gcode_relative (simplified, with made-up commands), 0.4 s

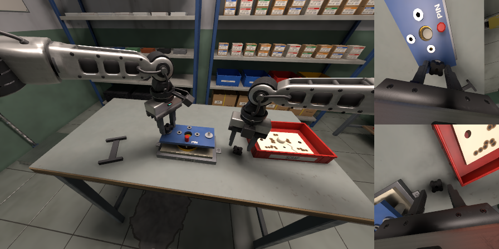R 430 -184 50, 0 0 -100, -37 -93 0, 52. L 462 80 100, 0 0 -100, -78 62 0, 41. Base. Head 1 40. Camera 125 2 400, 76 2 -64, 2 -100 0

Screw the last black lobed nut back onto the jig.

T2 G91 G1 X-0.3 Y0.1 Z-0.2 A0.1 B0.1 C-5.4 S0.9
